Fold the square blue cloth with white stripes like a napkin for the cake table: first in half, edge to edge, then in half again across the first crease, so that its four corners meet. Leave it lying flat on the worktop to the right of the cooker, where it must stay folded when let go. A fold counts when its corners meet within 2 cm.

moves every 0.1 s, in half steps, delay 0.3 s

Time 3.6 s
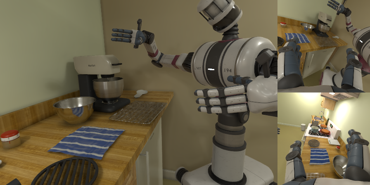C513 R487478473452507413416469544126t500425645i523574647m500574647r477574647e541511590 L555523367445507583579474555126t500576645i523426647m500426647r477426647e666516325

hold
Ri500503499r500503499
Ri500511495r500511495
Ri500517491r500517491
Ri500519489r500519489
Ri500516489r500516489
Ri500512491r500512491
Ri500508493r500508493
Ri500505496r500505496
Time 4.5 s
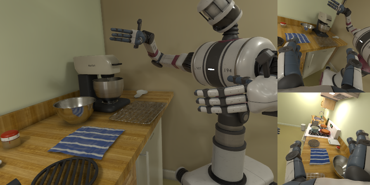C513 R487478473452507413416469544126t500424645i523594636m500574647r477594636e541511590 L555523367445507583579474555126t500576645i523426647m500426647r477426647e666516325

Rt500501500m500499500
R498504494504500499500t500509500m500491500
R497510489509500495500t500512500m500488500
R494518479516502491500t500511500m500489500
R491526469523502487500t500509499m500490499
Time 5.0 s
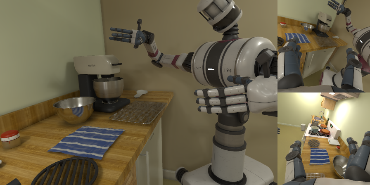C513 R487478473452508413415469544126t500427645i523603629m500570647r477603629e540511589 L555523368445507583579474555126t500576645i523426647m500426647r477426647e666516325

R489540464528504483500t500507499m500489499
R490556459532504480500t500506500m500489500
R489570457535504479500t500507500m500488500
R487580458537504478500t500507500m500487500
R487586458537504478500t500508500m500488500
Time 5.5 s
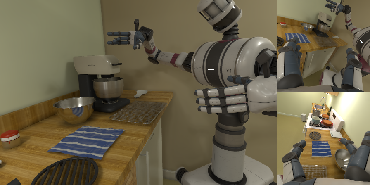C513 R485488465453532418412472539093t500441645i523603629m500552646r477603629e531502583 L555523367445507583579474555126t500576645i523426647m500426647r477426647e666516325

R488590460537504478500t500509500m500488500
R489590462535504479500t500509500m500488500
R489590464534504481500t500509500m500488500e453478435
R492592465532504482500t500509500m500488500
R490594466532504482500t500509500m500495500
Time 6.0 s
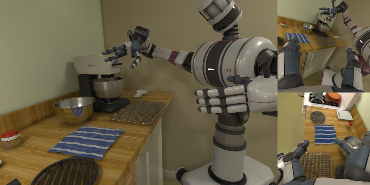C513 R482512454461566436408477533065t500451645i523603629m500534647r477603629e519491568 L555523367445507583579474555126t500576645i523426647m500426647r477426647e666516325

R490592466530504483500t500511500m500495500
R490594467530504483500t500511500m500497500e461494418
R490594467529504485500t500512500m500497500e463502419
R491594469529504485500t500513500e468510414
R491590471527504486500t500508498i500498502m500487496r500498502e471512417
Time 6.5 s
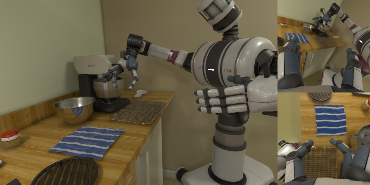C513 R479537446472587460406484531040t500465645i523603629m500523647r477603629e508488548 L555523367445507583579474555126t500576645i523426647m500426647r477426647e666516325

R492582473523502487500t500504499i500499500m500499500r500499500e477514423
R494568479520502490500t500508498i500499501m500492498r500499501e482518432
R495556483517502493500t500502501i500501499m500506502r500501499e486522446
R498542486511502495500e490518461
R497532490507502496500t500499501e495508468
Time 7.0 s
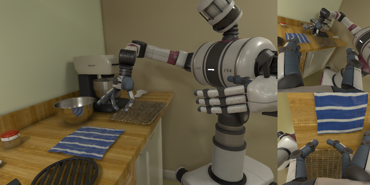C513 R477560439483597483405489530022t500477644i523601630m500516645r477601630e500491527 L554523367445507583579474555126t500576645i523426647m500426647r477426647e666516325

R498518494505500496500e497506484
Re499504496
hold
hold
R500502500
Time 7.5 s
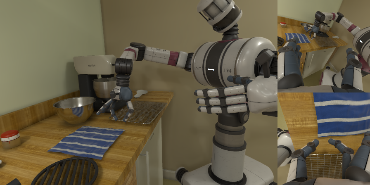C513 R477567437487599490405491530025t500478645i523602629m500521647r477602629e499494519 L555523367445507583579474555126t500576645i523426647m500426647r477426647e666516325

R497510497501502496500
R496520493502504491500
R495528491502504487500
R495532491502504485500
R496530495501504489500
R499524498501502496500
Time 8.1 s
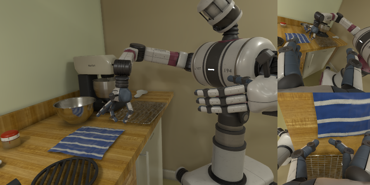C513 R476570436491599490405495532025t500478645i523603629m500521647r477603629e498497517 L555523367445507583579474555126t500576645i523426647m500426647r477426647e666516325

R500520500
R500516500
R501510502
hold
R500500500
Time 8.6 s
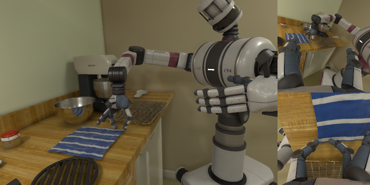C513 R476577435498600492406501534025t500478645i523603629m500521647r477603629e497500514 L555523367445507583579474555126t500576645i523426647m500426647r477426647e666516325

hold
hold
R500504500
R500506500
hold
R500502500
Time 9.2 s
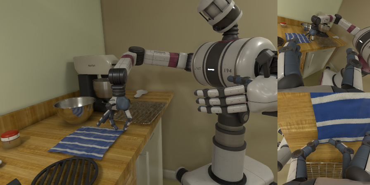C513 R476578435497600491406500534025t500478645i523603629m500521647r477603629e497500514 L555523367445507583579474555126t500576645i523426647m500426647r477426647e666516325

hold
hold
R500504500
R500506500
hold
R500506500
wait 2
R500500500t500499500
R501494502e499504504
R501494504
R502498508
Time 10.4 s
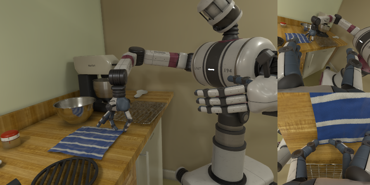C513 R476579435497600491406500534025t500478645i523603629m500521646r477603629e497501514 L555523367445507583579474555126t500576645i523426647m500426647r477426647e666516325

R502504506
R501508502t500505500m500495500
R498506501
R496502501t500506500m500495500
R494502502t500506500m500495500
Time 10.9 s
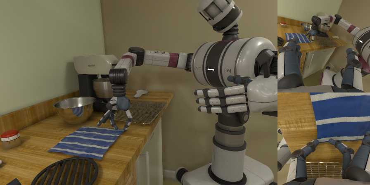C513 R476579436497600491406500534026t500477645i523603629m500521647r477603629e497501516 L555523367445507583579474555126t500576645i523426647m500426647r477426647e666516325

R492502502t500506500m500495500
R492502502t500506500m500495500
R492504502t500506500m500495500
R494504502t500506500m500495500
R494502502t500506500m500495500
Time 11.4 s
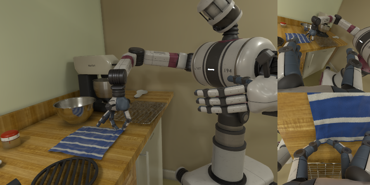C513 R475579436497600491406500534010t500485645i523603629m500513647r477603629e497501516 L555523367445507583579474555126t500576645i523426647m500426647r477426647e666516325

R492504502t500506500m500495500
R492504502t500506500m500495500
R495504504t500507499m500494499
Rt500503499m500496499
Rt500508496i500499501m500490495r500499501
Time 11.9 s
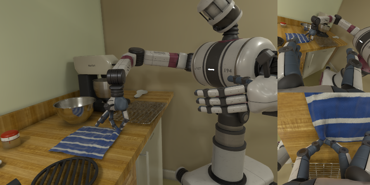C513 R474579437498600491406501533000t500491646i523603629m500508647r477603629e497501516 L555523367445507583579474555126t500576645i523426647m500426647r477426647e666516325

Rt500513494i500494505m500482492r500494505
Rt500517492m500477488
Ri500494505r500494505
Ri500494505r500494505
Ri500493505r500493505
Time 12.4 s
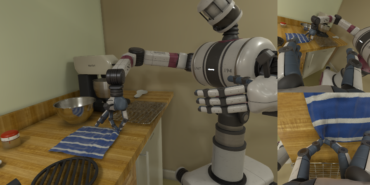C513 R473579437498600491406501533000t500491646i523598633m500508647r477598633e497501516 L555523367445507583579474555126t500576645i523426647m500426647r477426647e666516325

R498504501500498500500i500493505r500493505
R498494501502494501500i500493504r500493504
R498484499504488505500i500493504r500493504
R498470494503480510500i500494503r500494503
R500464492503474511500i500494503r500494503
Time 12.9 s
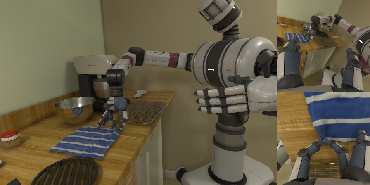C513 R473578437498600492405500532000t500491646i523589640m500508647r477589640e497501516 L555523367445507583579474555126t500576645i523426647m500426647r477426647e666516325

R497464490503466511500i500494503r500494503e503486497
R496468487502460512500i500495502r500495502
R494470481500452513500i500496502r500496502
R492466473500446515500
R488466468503442516500e502492485
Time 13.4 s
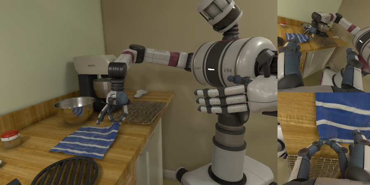C513 R472570435490599493401490505000t500491646i523580644m500508647r477580644e498497515 L555523367445507583579474555126t500576645i523426647m500426647r477426647e666516325

R487470464502442514500
R487478464502442514500
R487478464504442513500
R489482464506442513500e502498472
R487484462508442512500e502504470
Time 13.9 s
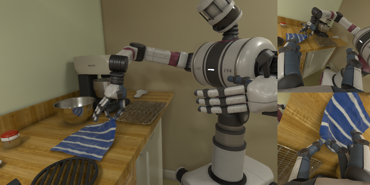C513 R469562426482597486414478455000t500492646i523578645m500508647r477578645e499494511 L554523367445507583579474555126t500576645i523426647m500426647r477426647e666516325

R487488464508446512500e502506470
R488490468508452512500e502504472
R491494471505460511500
R493496477504468507500
R495498483504476505500
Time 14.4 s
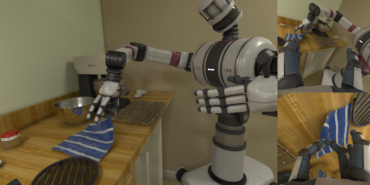C513 R466558417479596483449474418000t500492646i523578645m500508647r477578645e499494503 L554523367445507583579474555126t500576645i523426647m500426647r477426647e666516325

R494498487503484503500
R496498493501492502500
R499500498
hold
hold
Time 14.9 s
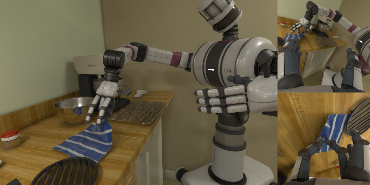C513 R465557412478596482468475409000t500492646i523578645m500508647r477578645e500495499 L555523367445507583579474555126t500576645i523426647m500426647r477426647e666516325

hold
hold
R502498512
R504496526501500502500
R504492541
R505492553502500501500e498492555
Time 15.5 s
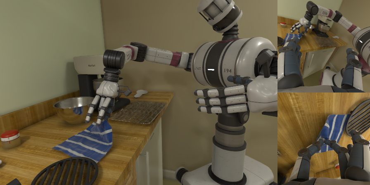C513 R465557413478596481468475409000t500492646i523578645m500508647r477578645e500494500 L555523367445507583579474555126t500576645i523426647m500426647r477426647e666516325

R507490565502502501500e498492563
R507488571502502501500e500494569
R508490569502500501500
R507492558502500501500
R504494543
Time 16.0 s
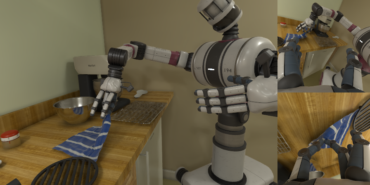C513 R466554428476595483468475409000t500492646i523578645m500508647r477578645e499492515 L555523367445507583579474555126t500576645i523426647m500426647r477426647e666516325

R502494529
R500498515
hold
R500500500501500502500
hold
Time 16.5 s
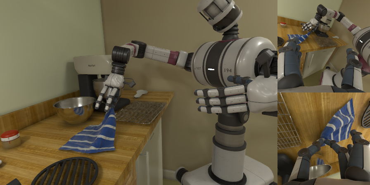C513 R467553438475595483468476409000t500492646i523578645m500508647r477578645e500491525 L555523368445507583579474555126t500576645i523426647m500426647r477426647e666516325

hold
hold
hold
R495502491502496499500
R490506480502490501500
R483510465503484503500
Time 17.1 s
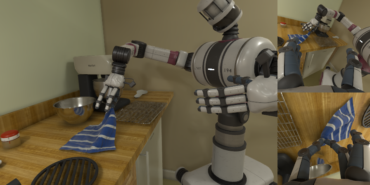C513 R467553438474595484468475408000t500492646i523578645m500508647r477578645e500490525 L555523367445507583579474555126t500576645i523426647m500426647r477426647e666516325

R478512454503480503500
R475516445505474503500e493518442
R472518440507466504500e493526435
R471520438508460506500
R473518439509458508500
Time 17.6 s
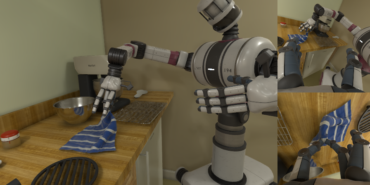C513 R463556429475595483483478404000t500492646i523578645m500508648r477578645e499493515 L555523367445507583579474555126t500576645i523426647m500426647r477426647e666516325

R478514446508462506500
R482514455507468504500
R486510467506478505500
R491508478503484503500
R497504489
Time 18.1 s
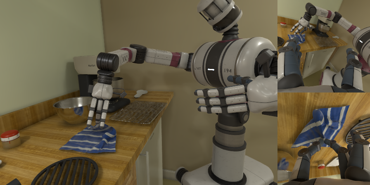C513 R456560414478596482518486403000t500492646i523578645m500508648r477578645e500498497 L555523367445507583579474555126t500576645i523426647m500426647r477426647e666516325

hold
R500498500499500502500
hold
hold
hold
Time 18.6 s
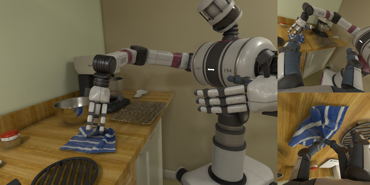C513 R455561411477596482525488404000t500492646i523578645m500508648r477578645e500499494 L555523367445507583579474555126t500576645i523426647m500426647r477426647e666516325

R497502490
R494504479498502501500
R490508466496504501500
R487508458496506501500
R485510448494506502500
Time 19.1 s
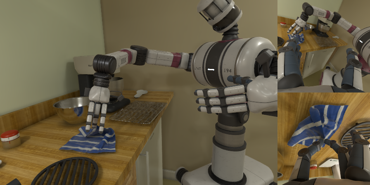C513 R454561409477595481525487404000t500492646i523578645m500508648r477578645e501500492 L555523368445507583579474555126t500576645i523426647m500426647r477426647e666516325

R483510444492506502500
R485510448494504502500
R486508454494504502500
R489506464495504504500
R493504475
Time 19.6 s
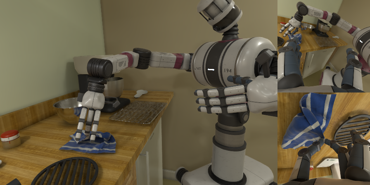C513 R450564396475594478520483403000t500492646i523578645m500508648r477578645e506505477 L554523367445507583579474555126t500576645i523426647m500426647r477426647e666516325

hold
R499500496
hold
hold
R506502500504496501500
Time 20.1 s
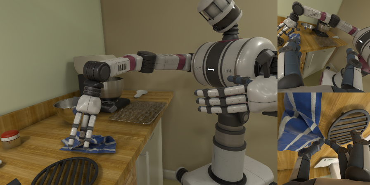C513 R449565390473594477518481404000t500492646i523578645m500508648r477578645e509508469 L555523367445507583579474555126t500576645i523426647m500426647r477426647e666516325

R513504502508492500500
R522506504513486500500
R528510504519482501500
R535512506523476501500e508502485
R542514506528472502500e510504484
R542514508530472502500
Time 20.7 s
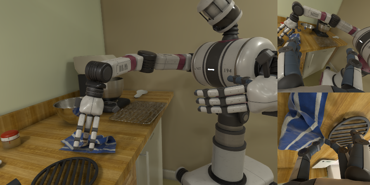C513 R453566391475595483528490404000t500492646i523578645m500508648r477578645e510507468 L554523368445507583579474555126t500576645i523426647m500426647r477426647e666516325

R542514506528474502500
R537514506523476501500
R529510506521480500500
R523508506517484501500
R515506502511490501500
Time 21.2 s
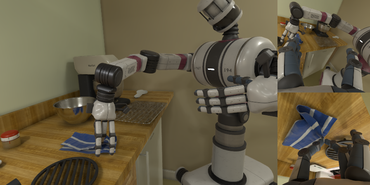C513 R463570393475597500550513414000t500492646i523578645m500508648r477578645e513507464 L555523367445507583579474555126t500576645i523426647m500426647r477426647e666516325

R509502502
R502500501502498499500
hold
R500500500500500500500
hold
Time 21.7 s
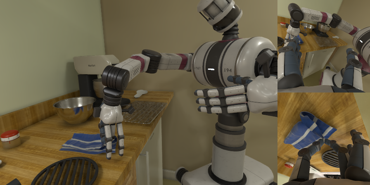C513 R467571394474596507557521420000t500492646i523578645m500508648r477578645e514507462 L555523367445507583579474555126t500576645i523426647m500426647r477426647e666516325

R499500498
R500502492498498501500
R499502484499494502500
R498502478499490502500
R497502476499490502500
R498502478497492503500
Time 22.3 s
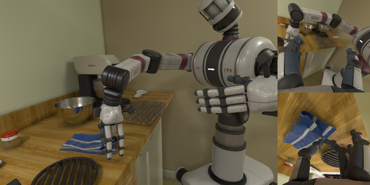C513 R467571392473596505558521421000t500492646i523578645m500508648r477578645e515507461 L555523367445507583579474555126t500576645i523426647m500426647r477426647e666516325

R497502482497492503500
R499500490
hold
hold
hold
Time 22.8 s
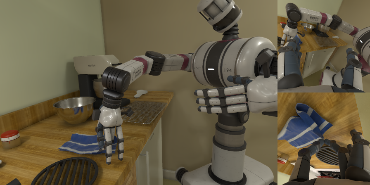C513 R466572387471596502564520426000t500492646i523578645m500508648r477578645e518509457 L555523367445507583579474555126t500576645i523426647m500426647r477426647e666516325

R500500500500506500500
R500500500498512499500
R501500502494520495500
R501500504492526494500
R501500504490534495500
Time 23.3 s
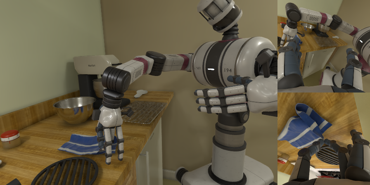C513 R466572387472596502560520423000t500492646i523578645m500508648r477578645e519509456 L555523367445507583579474555126t500576645i523426647m500426647r477426647e666516325

R502500506489540493500
R502500506487546491500
R502500506484552490500e491506511
R502500508484554490500
R503500510484554490500
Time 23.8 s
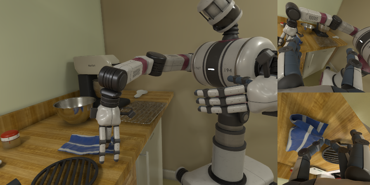C513 R467572388478598501533509406000t500492646i523578645m500508648r477578645e519510456 L555523367445507583579474555126t500576645i523426647m500426647r477426647e666516325

R504498507484554490500
R502498508486552489500
R502500506487548491500
R502500506487542491500
R502500506489534493500
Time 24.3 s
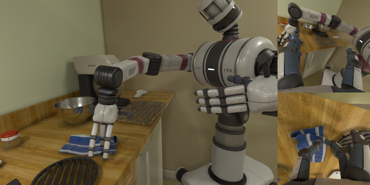C513 R468572390487599496484494402000t500492646i523578645m500508648r477578645e515509461 L555523368445507583579474555126t500576645i523426647m500426647r477426647e666516325

R501500504492528494500e487504519
R502502501494522495500
R501502502497514497500
R501498502498508499500
hold
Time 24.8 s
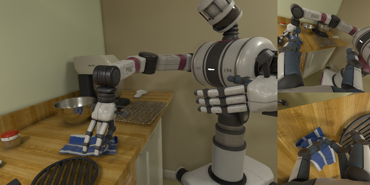C513 R468572391491599491454488412000t500492646i523578645m500508648r477578645e511509467 L555523367445507583579474555126t500576645i523426647m500426647r477426647e666516325

hold
hold
R493504504501494502500
R488504508501488502500
R484504511502486501500
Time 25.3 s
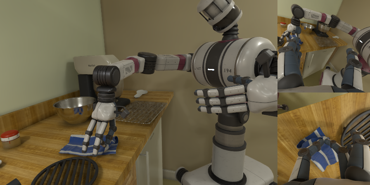C513 R468572391491599490451487414000t500492646i523578645m500508648r477578645e510509467 L554523367445507583579474555126t500576645i523426647m500426647r477426647e666516325

R486504508502486501500
R493504504
hold
hold
hold
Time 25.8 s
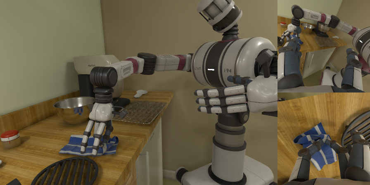C513 R465573393491599491461488409000t500492646i523578645m500508648r477578645e510510468 L555523367445507583579474555126t500576645i523426647m500426647r477426647e666516325

R500498500501494502500
R502498499503484503500
R504500499506476505500
R505500496507468504500
R505498496508458506500
R507498496509450508500
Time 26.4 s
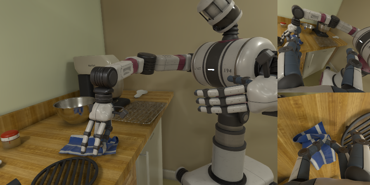C513 R465573393490599491468488406000t500492646i523578645m500508648r477578645e510509468 L555523368445507583579474555126t500576645i523426647m500426647r477426647e666516325

R509498495511444509500
R509500495513440509500e503504497
R509500495514438511500e502500499
R509500495512438511500e498496507
R509496495512438511500
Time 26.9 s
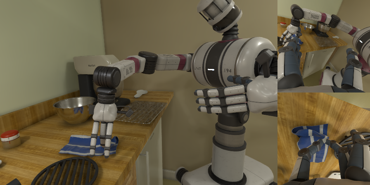C513 R467572392486599495511496401000t500492646i523578645m500508648r477578645e511509466 L555523368445507583579474555126t500576645i523426647m500426647r477426647e666516325

R510498497513438509500
R507498496513442509500
R507498496511448507500
R508498498508456506500
R506500498506466505500e495500510
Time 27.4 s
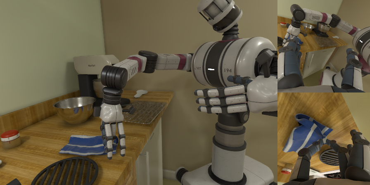C513 R469572391479598496563510423000t500492646i523578645m500508648r477578645e511507467 L555523367445507583579474555126t500576645i523426647m500426647r477426647e666516325

R502500499504474505500
R502500499503482503500
R502500499502492501500
hold
R500500500
